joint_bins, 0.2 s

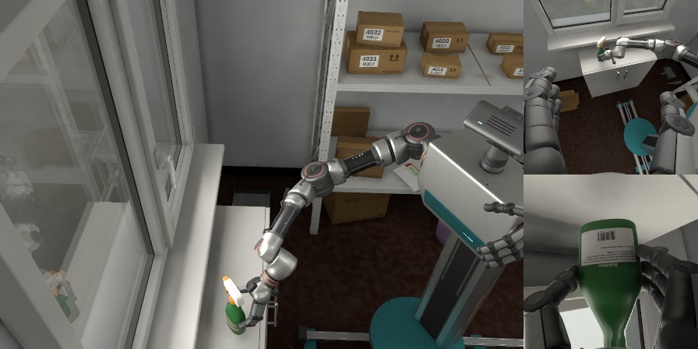R joints 68 22 -77 57 -141 43 134, 831 -156 920, 74 6 -67, -9 100 0, 74, tips 0 -47 145, 23 38 147, 0 44 146, -23 43 147. L joints 122 62 -55 103 -61 92 -78, 387 240 1531, 53 -59 -61, -75 -66 -1, 126, tips 0 76 145, 23 -74 147, 0 -74 147, -23 -74 147. Torso joints 771. Camera 1137 580 2341, -34 -63 -70, -88 47 0

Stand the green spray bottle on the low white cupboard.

122 117 129 106 128 115 121 120 128 128 128 128 128 128 128 128 128 128 128 128 128 128 128 128 128 128 128 255 128 128 128 128 128 128 128 128 128 128 128 128 128
